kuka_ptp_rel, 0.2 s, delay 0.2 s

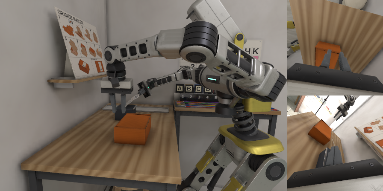R joints 85 98 -103 94 -3 66 13, 393 -376 156, 44 88 -16, 49 -9 86, 0. L joints 116 18 -116 70 -52 78 -61, 519 69 171, -4 -17 -98, 96 -26 0, 25. Torso joints 327. Base. Camera 505 743 349, -12 -98 -18, -99 12 1

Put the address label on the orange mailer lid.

R: PTP_REL {A1 -0.93, A2 -0.52, A3 1.87, A4 6.82, A5 -1.26, A6 -7.27, A7 4.83}
L: PTP_REL {A1 -0.02, A2 -0.06, A3 0.00, A4 -0.06, A5 0.01, A6 0.02, A7 0.00}
